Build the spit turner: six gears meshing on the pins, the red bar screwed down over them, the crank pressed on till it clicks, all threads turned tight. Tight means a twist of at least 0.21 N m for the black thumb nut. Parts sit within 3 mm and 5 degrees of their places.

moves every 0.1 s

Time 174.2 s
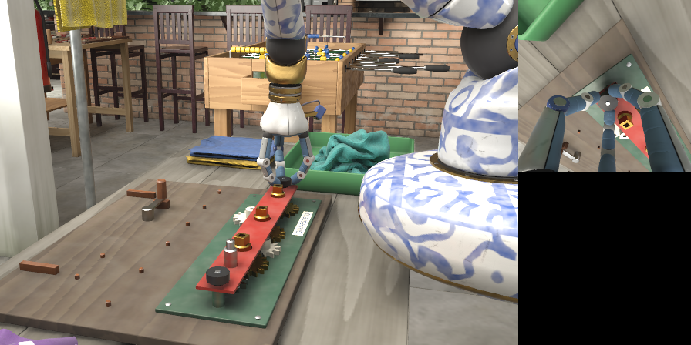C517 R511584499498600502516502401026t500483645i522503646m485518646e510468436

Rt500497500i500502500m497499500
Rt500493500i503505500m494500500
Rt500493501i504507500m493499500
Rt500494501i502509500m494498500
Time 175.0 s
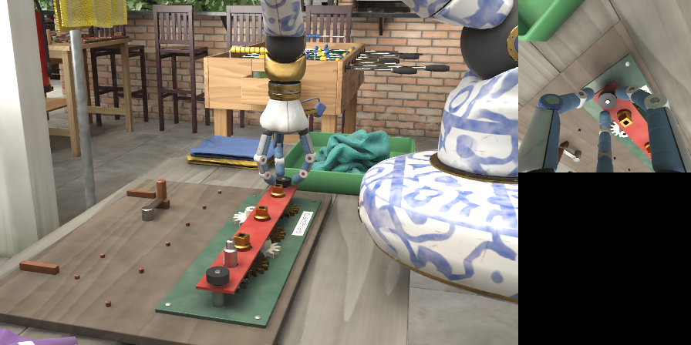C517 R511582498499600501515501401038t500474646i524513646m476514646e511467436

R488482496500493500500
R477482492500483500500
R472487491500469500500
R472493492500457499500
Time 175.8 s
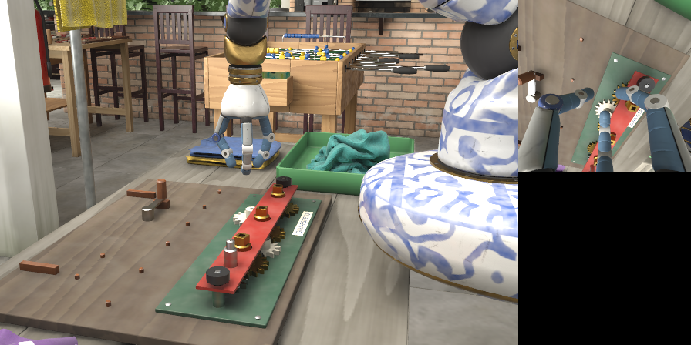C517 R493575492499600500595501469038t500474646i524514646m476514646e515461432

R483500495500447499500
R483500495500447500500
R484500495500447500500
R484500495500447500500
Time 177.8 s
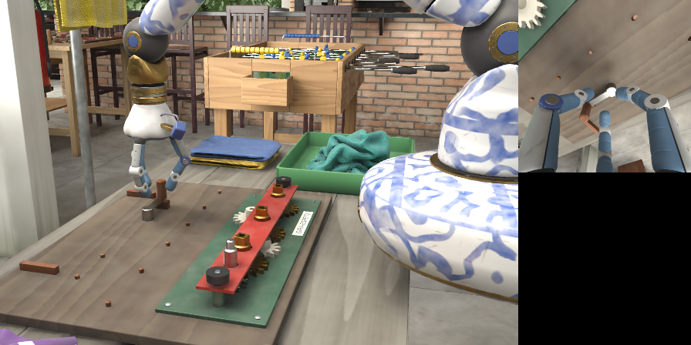C517 R453582479500600500402500479038t500474646i523514646m476514646e514468454

R487515496500493500500
R495511498500498501500
R499505500
R500502500
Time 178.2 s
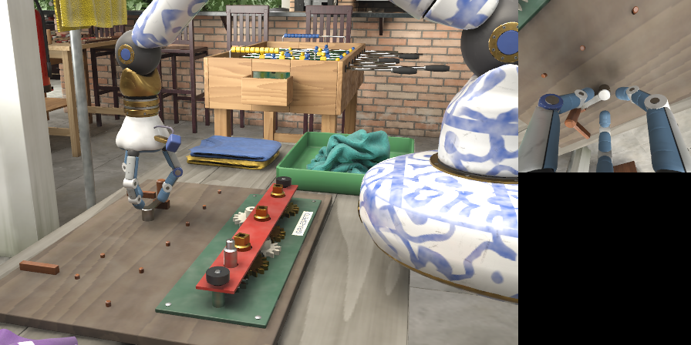C517 R451586478499600500403499475038t500474646i523514646m476514646e511473455

hold
R501500500
hold
hold
hold
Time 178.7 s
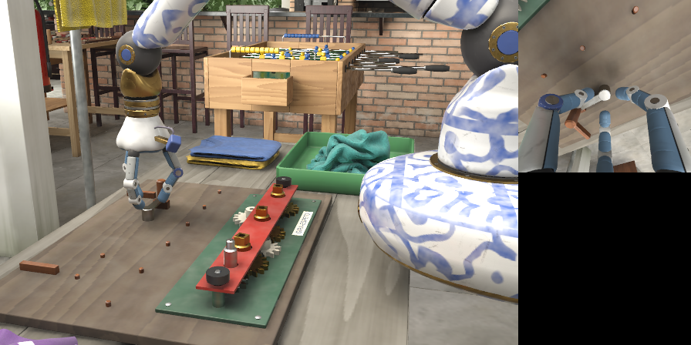C517 R451586478499600500403499475038t500474646i523514646m476514646e511473455

R500503500500499499500
R500507500
R500511500499499499500
R500513500499499499500
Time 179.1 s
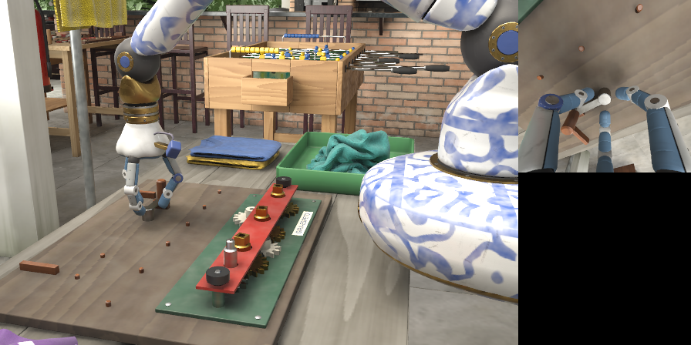C517 R451589478501600499403501474038t500474646i523514646m476514646e510475455

R500511501499499499500
R500507500
hold
R500500500
hold
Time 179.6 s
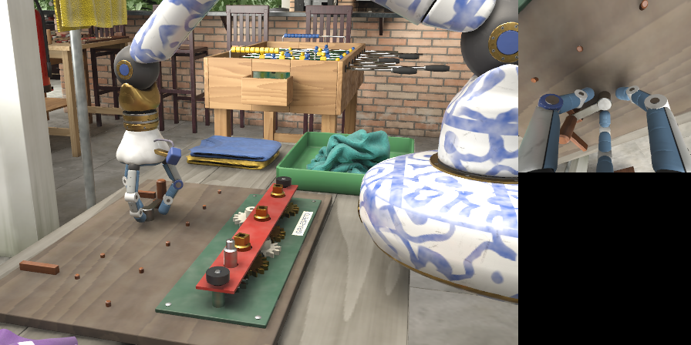C517 R451592478501600499404501473038t500474646i523514646m476514646e509478456

hold
Rt500502500i498499500m501499500
Rt500504500i496498500m503498500
Ri496498500
Rt500504500i496498500m503498500
Rt500504500i496498500m503498500
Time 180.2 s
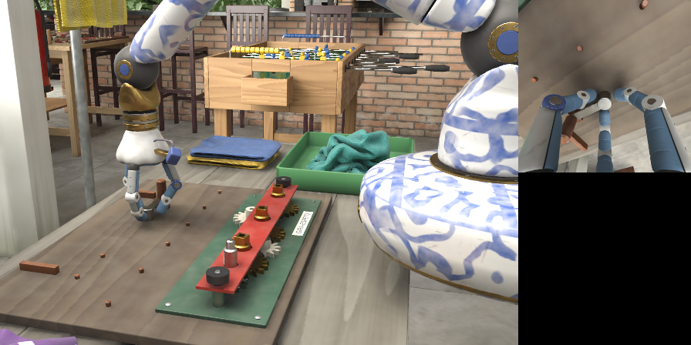C517 R451592478501600499404501473030t500478646i520512646m479512646e509478456

Rt500504500i496498500m503498500
Rt500504500i496497500m503498500
Rt500504500i496497500m503498500
Rt500504500i496497500m503498500
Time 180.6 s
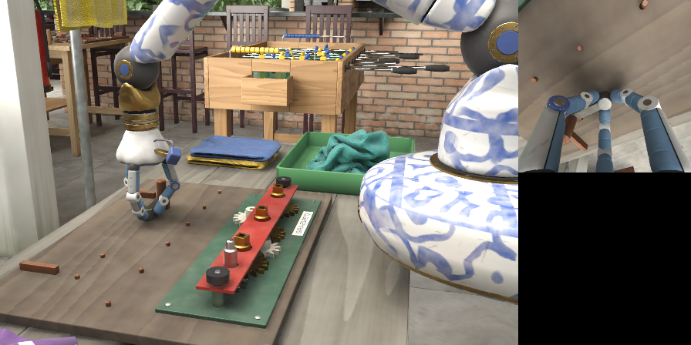C517 R451592478501600499404501473021t500483646i515509647m483510646e509478456

Rt500499500i498499500m503498500
Rt500501500m499500500
Rt500507497i490494495m508495496
Rt500515493i482490489m517491490
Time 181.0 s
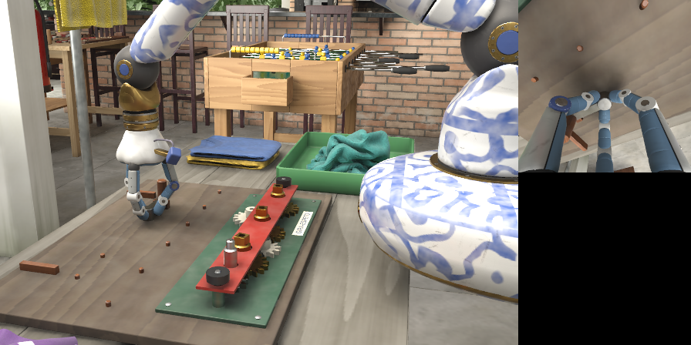C517 R451592478502600499404501473018t500484646i514508647m484509646e509478456

hold
R500499500
R500493500
R500485500
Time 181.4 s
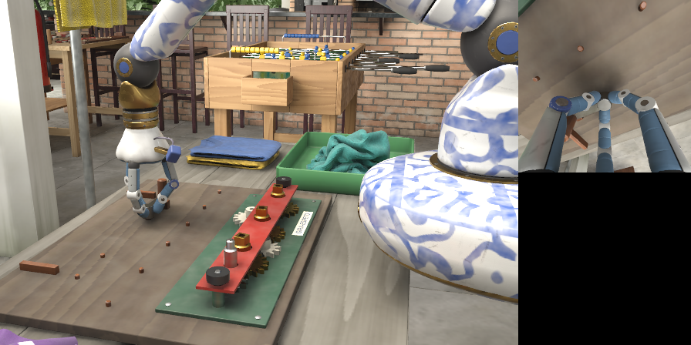C517 R451590478502600499404501473016t500485646i513507646m484509646e509477456

R503473496i485491491
R507464490
R513462479
R519466469t500514493i482490490m518490490
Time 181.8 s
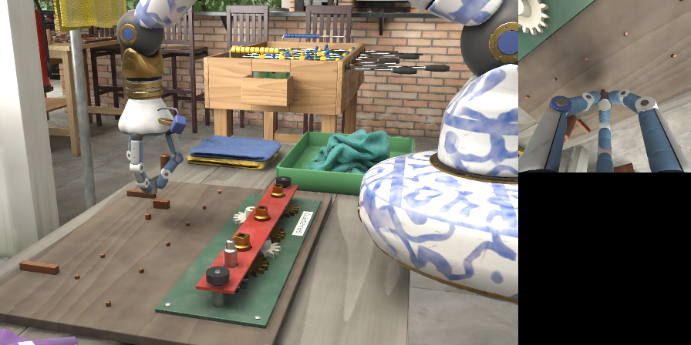C517 R455576472501600499404501473016t500485646i513507646m484509646e515466452

R524475461t500516492i480489488m520488488
R527483457t500518490i478488486m522487486
R529490454
R530494453
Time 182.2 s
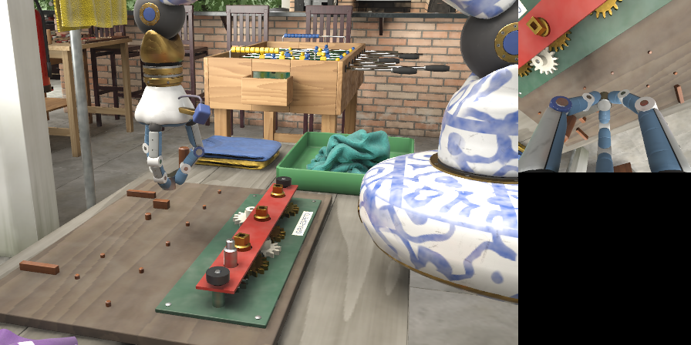C517 R467570453501600499404501473016t500485646i512507646m484509646e524453442

R530497453
R529499454
R529500454
R529500454
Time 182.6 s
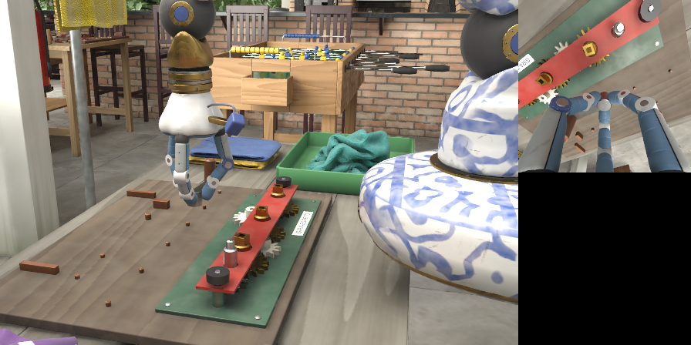C517 R480569434501600500404501473016t500485646i512507646m484509646e531446433

R527500457499500500500
R524500461
R520500468
R516501475
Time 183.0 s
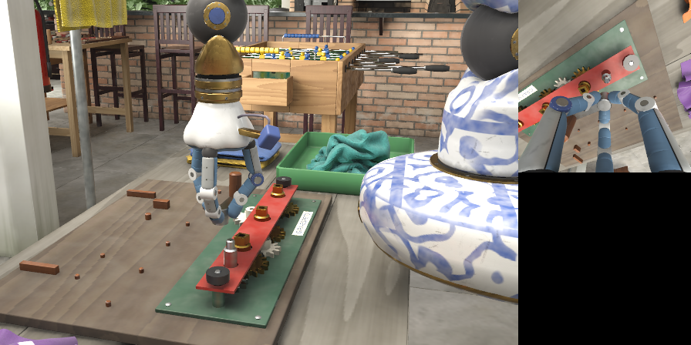C517 R490570419501600499404500473016t500485646i512507646m484509646e537442426

R510502485
R505503492
hold
R500501499
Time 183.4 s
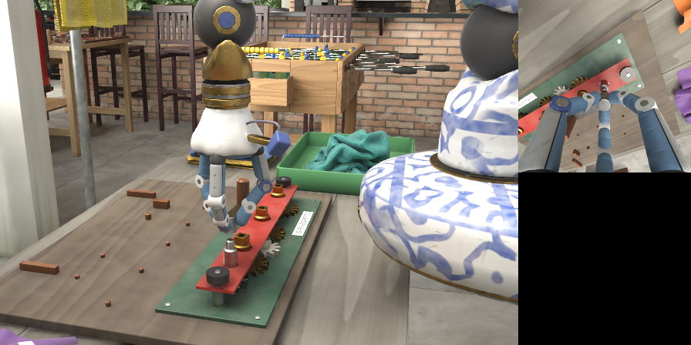C517 R492571415501600499404501473016t500485646i512507646m484509646e538442424

hold
R500500500
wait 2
R500500500
R501502500502499499500
R501504499504498499500
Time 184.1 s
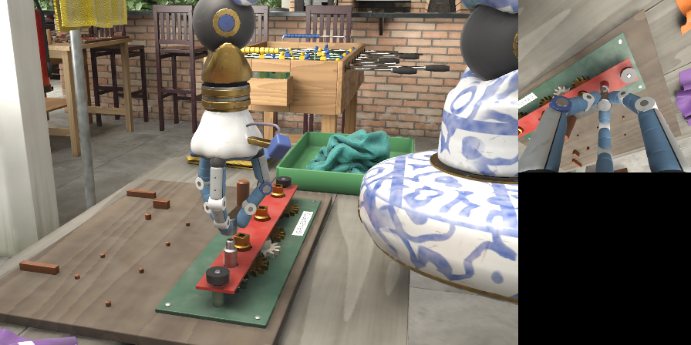C517 R492572415502600501404502472016t500485646i512507646m484509646e537442423

R501505498505498499500
R501506498504498499500
R501507499
R500508501
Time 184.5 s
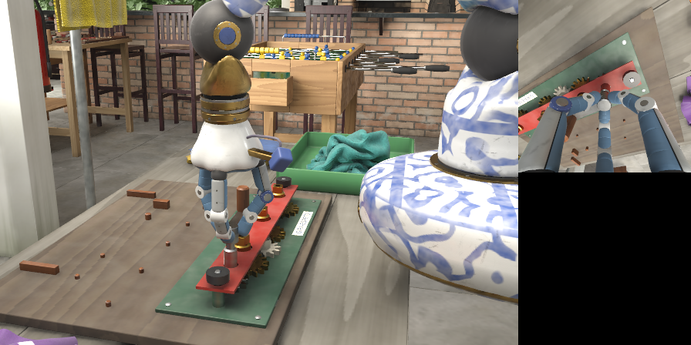C517 R492575415503600505405504470016t500485646i512507646m484509646e535444420

R500507501
R500505500
R500503500
hold
R500501500
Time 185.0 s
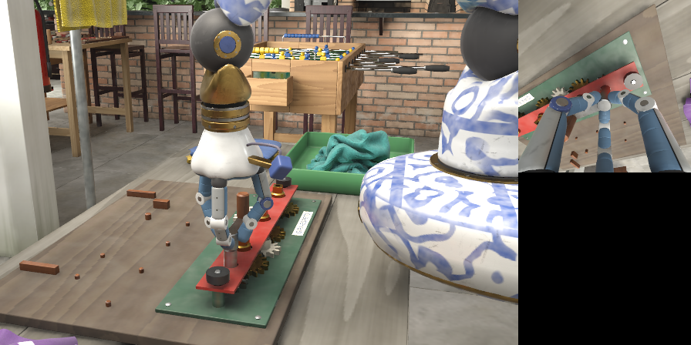C517 R492577415503600505405504470017t500484646i513507646m483509646e533445420

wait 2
Rt500514493i484491491m517489490
Rt500505498i494497497m506496497
Rt500499500i501500500m500501500
Rt500499500i501501500m499501500
Rt500498500i501501500m499501500
Rt500498500i502501500m498501500
Rt500498500
hold
